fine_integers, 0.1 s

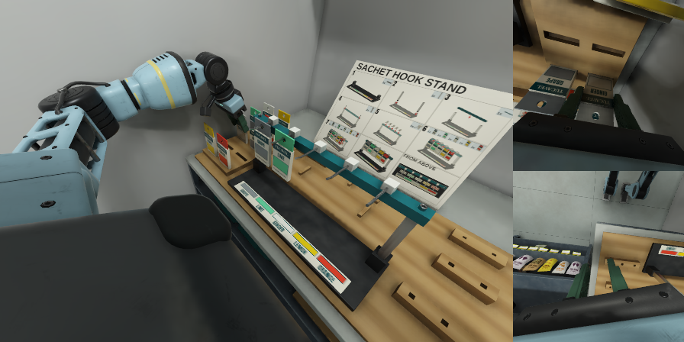R 393 -163 1069, 0 0 -100, -34 94 0, 32. L 524 594 952, 38 0 -93, 0 100 0, 54. Base. Head 51 41. Camera 174 66 1297, 47 58 -66, 78 -63 0
39250,-16302,106894,-5458,30908,12,3237,52359,59385,95229,26,27537,-21,5369,0,0,0,8951,7236

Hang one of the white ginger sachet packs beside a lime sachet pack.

39242,-16323,106884,-5458,30907,16,3237,52358,59385,98328,10,27528,-24,4379,-2,-22,0,8937,7236
